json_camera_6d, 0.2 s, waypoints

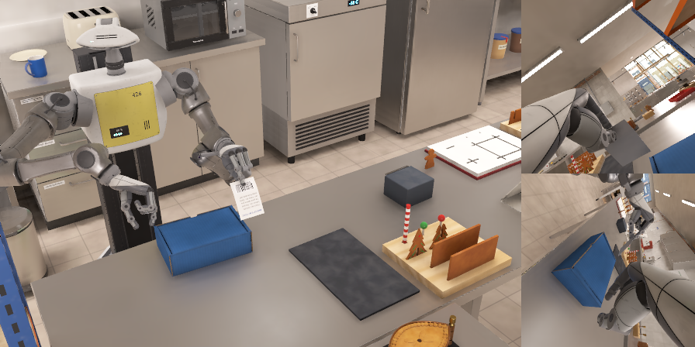R -328 138 1606, 21 98 -6, 95 -19 26, 14, tips 15 29 134, 16 72 136, 7 47 80, -11 44 71. L -53 25 1693, 37 87 -31, -26 42 87, 0, tips 17 -44 133, 18 -55 135, 7 -49 68, -11 -47 60. Base. Camera 1897, -4 -86 -50
{"right": {"position": [-0.328, 0.138, 1.606], "rotation": [-0.241, 0.114, 0.964, 0.947, -0.187, 0.260], "gripper": 0.014, "thumb": [0.015, 0.029, 0.134], "index": [0.016, 0.072, 0.136], "middle": [0.007, 0.047, 0.080], "ring": [-0.011, 0.044, 0.071]}, "left": {"position": [-0.053, 0.025, 1.693], "rotation": [-0.892, 0.243, -0.382, -0.257, 0.422, 0.869], "gripper": 0.000, "thumb": [0.017, -0.044, 0.133], "index": [0.018, -0.055, 0.135], "middle": [0.007, -0.049, 0.068], "ring": [-0.011, -0.047, 0.060]}, "base": [0.000, 0.000, 0.000]}

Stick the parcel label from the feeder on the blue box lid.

{"right": {"position": [-0.329, 0.138, 1.606], "rotation": [-0.241, 0.112, 0.964, 0.948, -0.188, 0.259], "gripper": 0.015, "thumb": [0.015, 0.029, 0.134], "index": [0.016, 0.072, 0.135], "middle": [0.007, 0.047, 0.080], "ring": [-0.011, 0.044, 0.071]}, "left": {"position": [-0.146, 0.052, 1.660], "rotation": [-0.887, 0.248, -0.390, -0.270, 0.408, 0.872], "gripper": 0.000, "thumb": [0.017, -0.052, 0.130], "index": [0.020, -0.045, 0.131], "middle": [0.007, -0.048, 0.068], "ring": [-0.011, -0.046, 0.060]}, "base": [0.000, -0.001, 0.000]}
